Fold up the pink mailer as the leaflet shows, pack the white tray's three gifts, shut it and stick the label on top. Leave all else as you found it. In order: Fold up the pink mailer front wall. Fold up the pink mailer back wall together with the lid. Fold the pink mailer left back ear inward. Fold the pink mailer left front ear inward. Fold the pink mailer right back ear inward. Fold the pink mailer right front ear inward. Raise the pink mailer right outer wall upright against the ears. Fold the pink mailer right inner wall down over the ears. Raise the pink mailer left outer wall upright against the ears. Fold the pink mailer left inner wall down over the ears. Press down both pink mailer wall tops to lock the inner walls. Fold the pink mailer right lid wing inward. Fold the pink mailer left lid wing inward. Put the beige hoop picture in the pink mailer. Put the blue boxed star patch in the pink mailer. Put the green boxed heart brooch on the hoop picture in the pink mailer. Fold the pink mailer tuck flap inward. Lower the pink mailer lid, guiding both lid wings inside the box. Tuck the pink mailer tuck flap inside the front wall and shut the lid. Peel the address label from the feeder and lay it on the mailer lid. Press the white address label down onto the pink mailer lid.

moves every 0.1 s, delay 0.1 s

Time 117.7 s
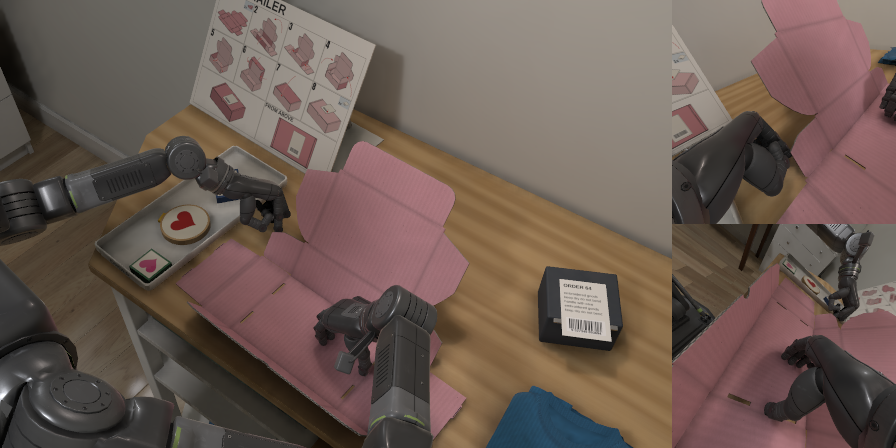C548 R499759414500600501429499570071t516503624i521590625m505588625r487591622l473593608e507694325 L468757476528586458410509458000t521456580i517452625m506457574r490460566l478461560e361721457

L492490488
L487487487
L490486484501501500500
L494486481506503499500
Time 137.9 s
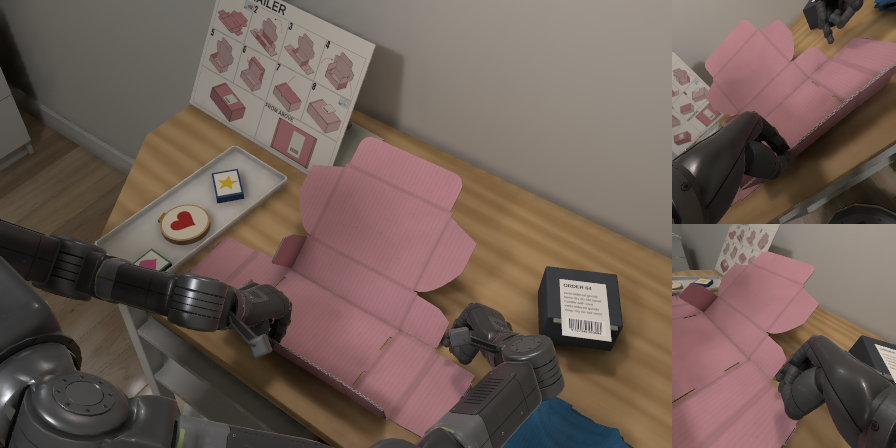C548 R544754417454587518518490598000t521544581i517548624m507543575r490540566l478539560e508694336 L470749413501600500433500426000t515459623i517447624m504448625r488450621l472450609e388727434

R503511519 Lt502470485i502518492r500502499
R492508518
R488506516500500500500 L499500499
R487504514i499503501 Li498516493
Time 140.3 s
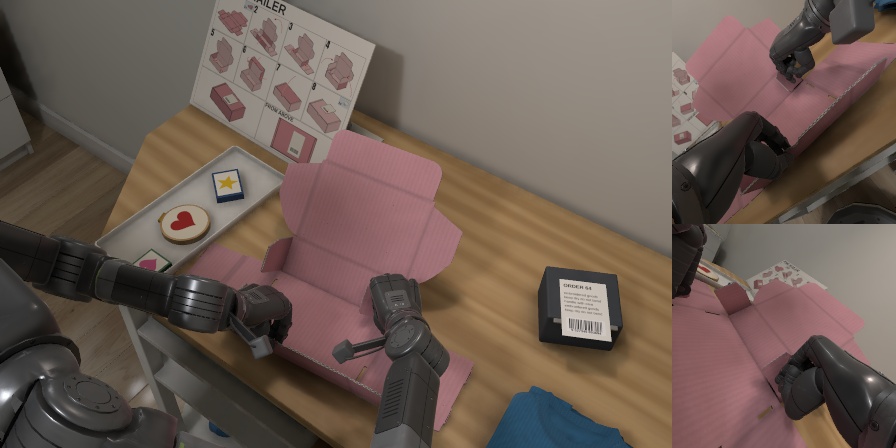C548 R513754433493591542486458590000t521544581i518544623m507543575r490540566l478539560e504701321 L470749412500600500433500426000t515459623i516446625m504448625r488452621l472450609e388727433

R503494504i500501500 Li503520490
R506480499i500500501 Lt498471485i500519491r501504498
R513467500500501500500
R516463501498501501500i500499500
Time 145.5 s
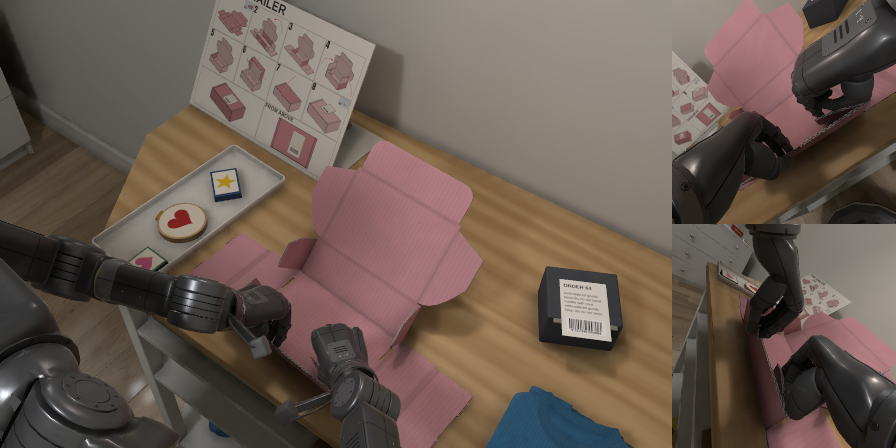C548 R491752405491594533475466591000t521544580i517549625m507543575r490540566l478539560e504685296 L469749413500600500433500426000t511461624i521448624m504448625r488450619l472450609e388727433

R507477500
R508473499
R508472497 Lt504470485i500514493r501507496
R506476497499500500500
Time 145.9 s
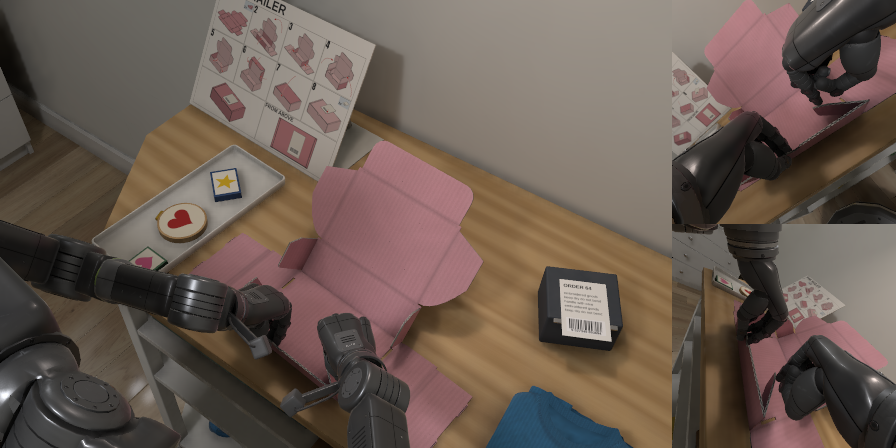C548 R494742404491594533475466591000t521544580i517548625m507543575r490540566l478539560e505680294 L469749413500600500432500426000t511461624i518448624m504448625r488450619l472450609e388727434

R504481498 Li502515493
R502487499
R501493500
R500498500
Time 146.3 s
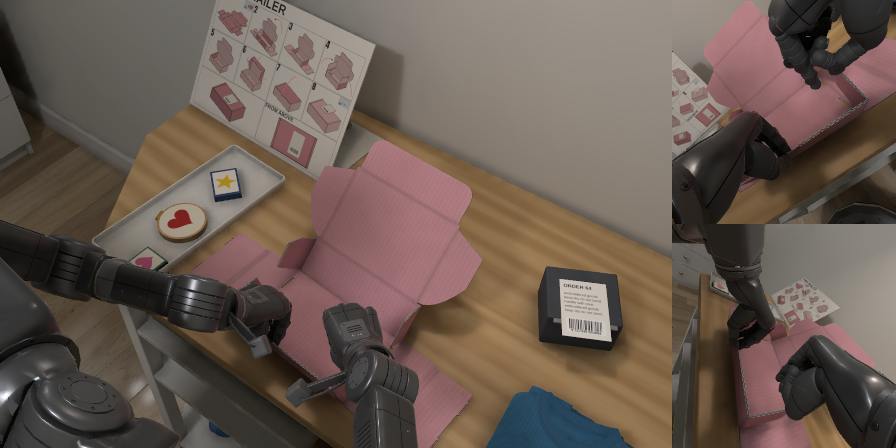C548 R496736403491594532475466591000t521544580i517548625m507543575r490540566l478539560e505678292 L469749413500600500432500426000t511461624i518449624m504448625r488450619l472450609e388727434

Lt505470485
hold
hold
R505497498
R515495492501501500500
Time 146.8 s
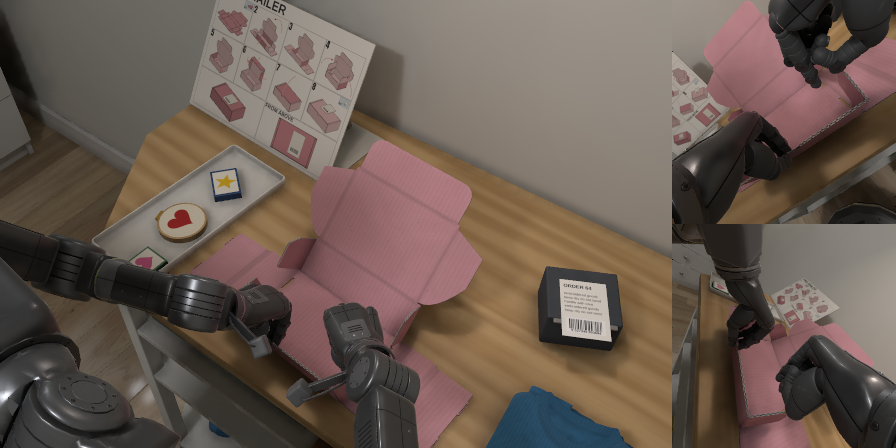C548 R496737403491594532475466591000t521544580i517548625m507543575r490540566l478539560e505678292 L469749413500600500432500426000t511461624i518449624m504448625r488450619l472450609e388727434

R528492486501503500500 Lt506470485i501514494
R537490481501504500500
R542488479502504500500
R543488478502503500500
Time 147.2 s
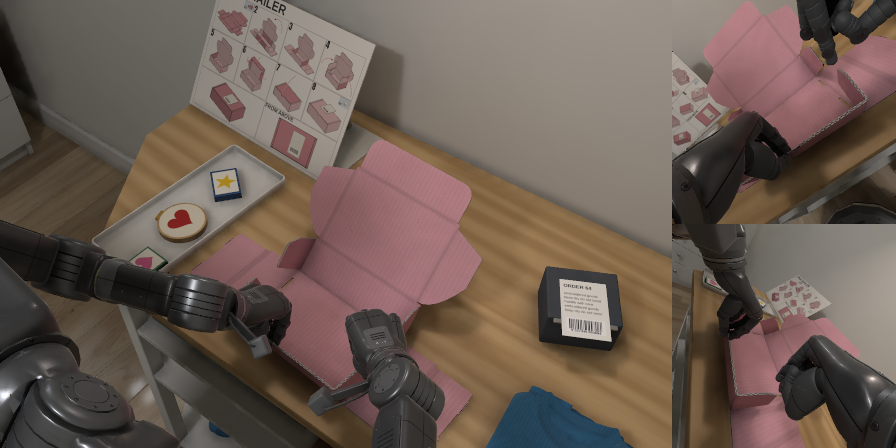C548 R508733397492594534479465591000t521544580i517548625m507543575r490540566l478539560e502674287 L469749413500600500432500426000t512461624i518448624m504448625r488450619l472450609e388727434

R538489481502503500500
R530491486
R517495492501501500500
R507497497
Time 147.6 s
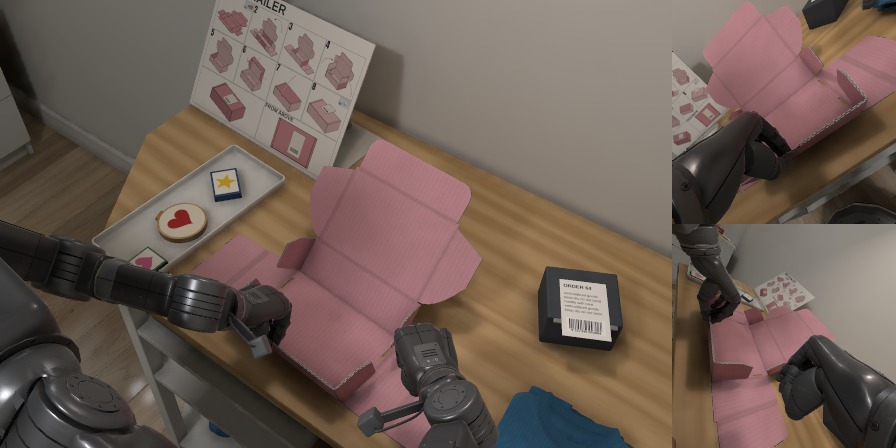C548 R523730390493593537482462591000t521544580i517548625m507543575r490540566l478539560e501673284 L469749413500600500432500426000t512461624i518448624m504448625r488450619l472450609e388727434

hold
Lt507470485
hold
Rt500500501
Rt500500510i499510503m499500505r500499501
Rt498490531i499529504m499504522r500498515l500498506
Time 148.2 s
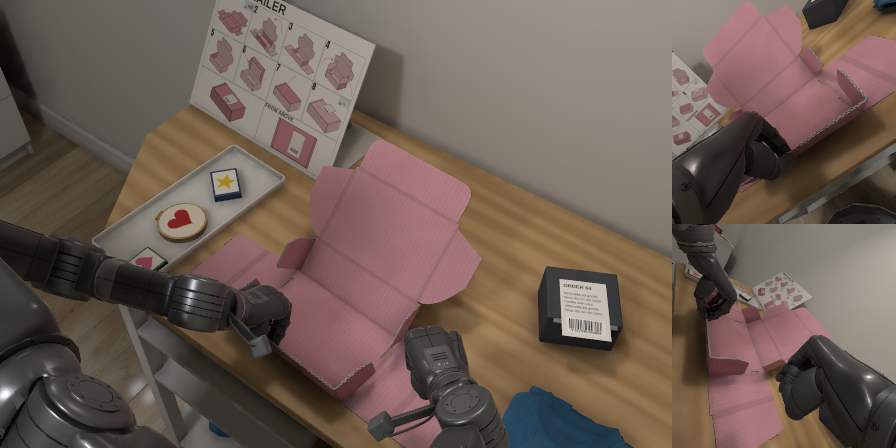C548 R523729389493593537482462591000t521544587i516554626m506543578r490540567l478539560e501672284 L469749413500600500432500426000t512461624i518448624m504448625r488450619l472450609e388727434

Rt495465542i501541503m498526543r499511540l500502529
Rt495447530i503545497m498551543r497550553l496528546
Rt497459513i505531495m499557525r498566537l491557537
Rt499476500m500533507r499552513l495561511
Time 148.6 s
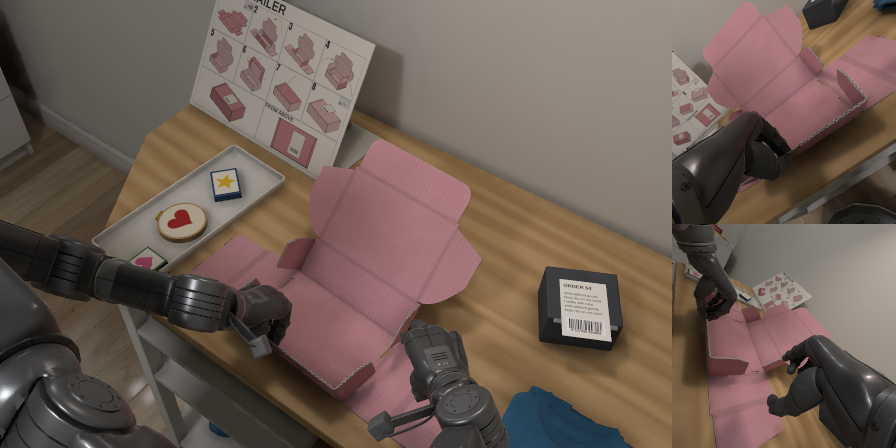C548 R523729389493593537482462591091t515494625i520603625m504597626r487593624l471579611e501672284 L469749413500600500432500426000t512461624i518448624m504448625r488450619l472450609e388727434

Rt500490498m500517499r500520499l500533497
Rr500508498l502512495
Rm500504500r500504499l500507496
Lt508469485m501505497r501506497
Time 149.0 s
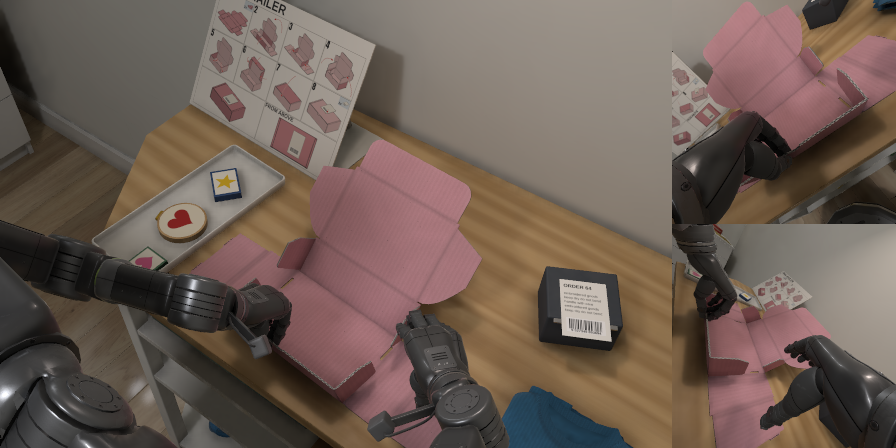C548 R523729389493593537482462591096t515488623i521605624m504606625r487606622l472601604e501672284 L469749413500600500432500426000t512461624i518448624m504448625r488450619l472450609e388727434

Le504496506
Le508488516
Le511481524
Le513477525
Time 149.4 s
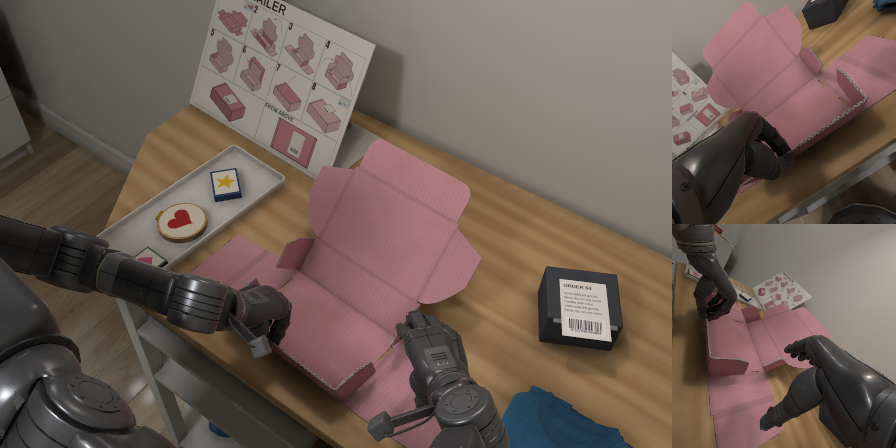C548 R523729389493593537482462591096t515487623i521605624m504606626r487607622l472601604e501672284 L469749413501600500432500426000t513461624i518448624m504448625r488451619l472450609e390723439

Le514475525
Le514475522
hold
hold
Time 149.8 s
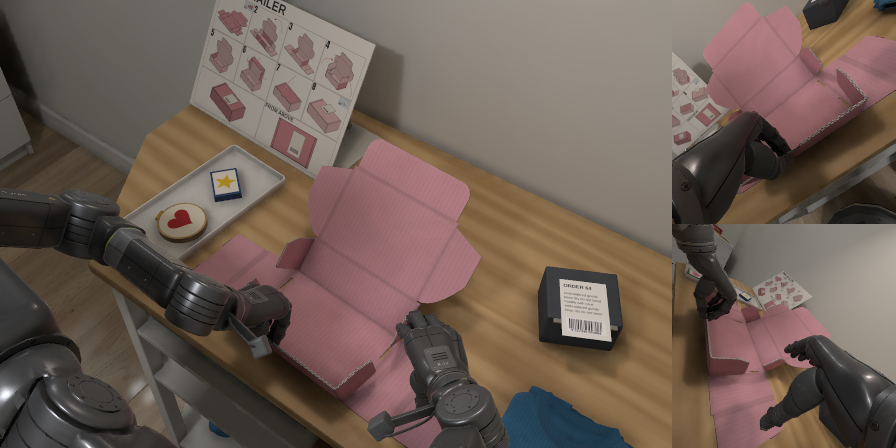C548 R524730389493593537482462591096t515487623i521605624m504606626r487607622l472601604e501673284 L469749413501600500432500426000t513461624i518448624m504448625r488451618l472450609e394714448

hold
R507503498502499501500t500507502i500497501m500497500r500497500l500496502e501501502
R515509495504497501500t500513502i500492501m500492500r500491500l500492504 L499499500
R524515491506494501500t499515501i500488501m500489500r500488500l500489504 L500495501
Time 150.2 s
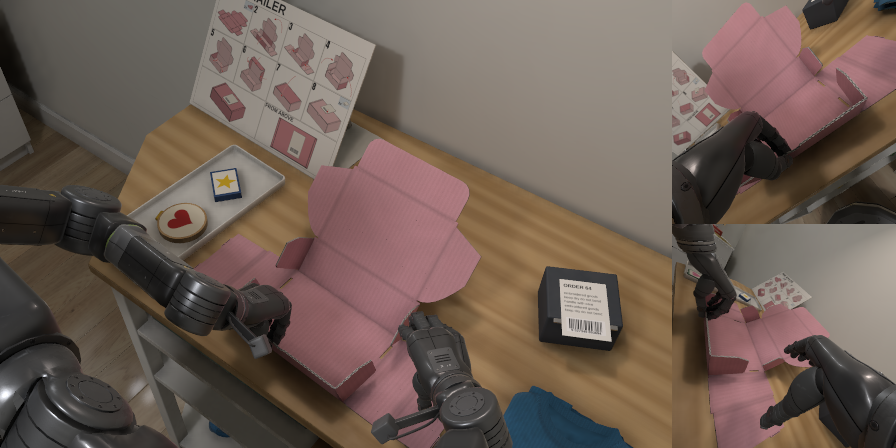C548 R527731388492591540481459589093t516494625i521601626m504603626r488603622l472596607e502674285 L469749413500600500432500426000t513461624i518448624m504448625r488451618l472450609e394714448

R528519490507493502500t499511500m500489500r500488500l500489503 L501490502e505494502
R531521489508493502500t500509499i500495498m500488499r500488500e503534521 L501484503
R528523490509493502500t500511500i500493499m500488500r500488500l500494500e501540525 L501480503
R514529489508494502500t500506500i500489500m500488500r500489500e496541522 L501479503
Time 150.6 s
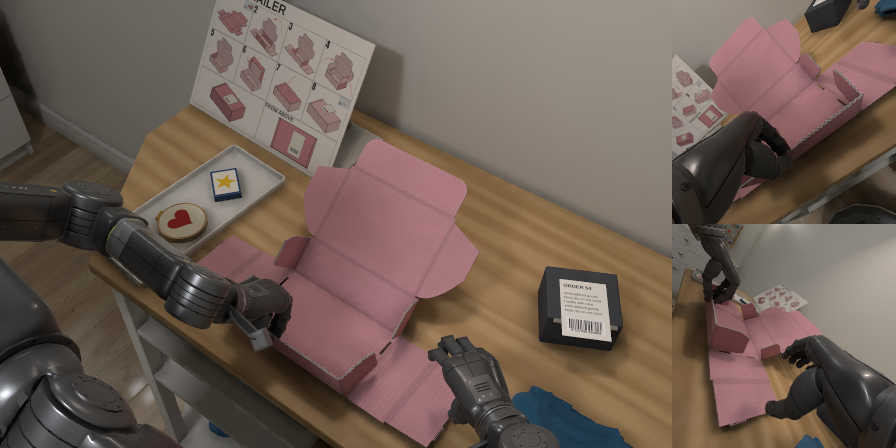C548 R539741384483585550473447581061t515510624i521588625m504585625r488585622l473583609e502686293 L470743414500600500433500426000t513460624i518448624m504448625r488451618l472450609e396712449

R500531491507495502500t500505500i500489500m500495500r500495500e492537517 L502479503
R491528492505496502500t500503500i500495500m500496500r500497500l500499500e490530511 L502479504
R489520496504498501500t500502500m500499500e491522506 L501480503t508470485i502516493r501505497
R490509501502499500500t501513498i500494499m500495499e493513502 L501483503
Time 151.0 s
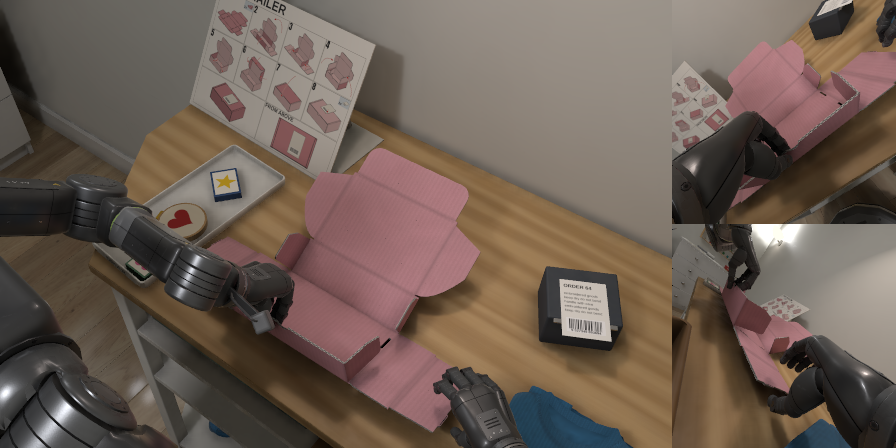C548 R536751382479581555471441575051t515514624i521580625m504580625r488580622l472582609e499699298 L471735415500600499433500426000t513460624i517447625m504448625r488451618l472450609e399708450

R490502506t500502500i500498500m500499500e495508500 L500488502
R489498510t500498500e495507498 L499493501i503517491m500506498
R487497511e494508498
R488498510i500501500 L499499500
